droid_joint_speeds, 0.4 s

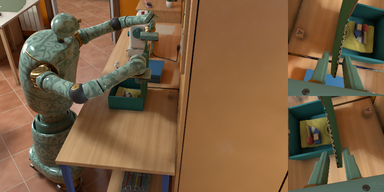R joints 116 38 -77 71 -91 105 -85, 630 -157 246, -1 62 -79, 100 1 0, 25. L joints 120 39 -81 70 156 -106 -20, 633 172 250, 0 -58 -82, -100 0 -1, 25. Torso joints 158. Base. Camera 806 -1396 1026, -10 81 -58, 99 13 0

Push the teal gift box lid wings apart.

[-0.10, -0.04, 0.02, 0.07, -0.01, -0.15, 0.11, 0.77, -0.11, -0.02, 0.01, 0.10, -0.15, 0.17, -0.03, 0.77, 0.000, 0.000, 0.000, 0.000]
